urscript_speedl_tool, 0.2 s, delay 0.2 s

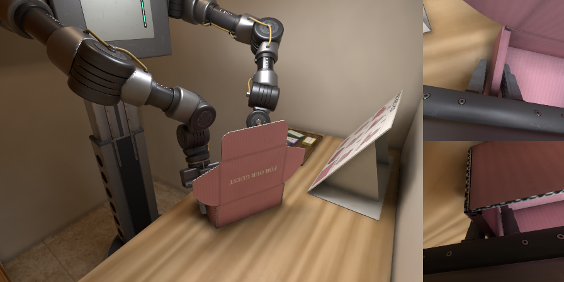R -23 457 501, 18 90 -40, 91 0 41, 24. L 171 457 580, 18 90 -41, -92 0 -40, 24. Base. Camera 488, -1 45 90, 100 3 0

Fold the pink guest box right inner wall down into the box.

speedl(in_tool([-0.033, -0.002, -0.181, -0.06, 0.26, 0.09]), a=5) # right
rq_move(160) # right
speedl(in_tool([0.025, -0.006, -0.169, 0.00, 0.02, 0.01]), a=5) # left
rq_move(199) # left
set_base([0.000, 0.000, 0.00])
